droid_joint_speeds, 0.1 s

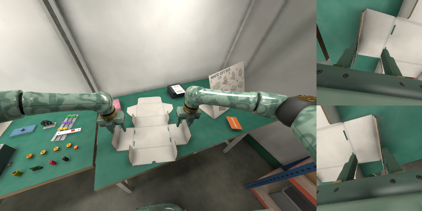R joints 84 40 -94 97 107 -89 83, 486 -176 96, 0 8 -100, 2 -100 -8, 56. L joints 99 38 -115 99 110 -74 83, 478 182 96, 0 -6 -100, 4 -100 6, 56. Torso joints 327. Base. Camera 149 -7 586, 71 -6 -70, -8 -100 0

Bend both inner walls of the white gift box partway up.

[0.14, -0.04, -0.01, 0.11, 0.12, -0.13, 0.17, 0.49, 0.14, -0.02, 0.02, 0.11, 0.10, -0.10, 0.14, 0.49, 0.001, 0.000, 0.000, 0.00]
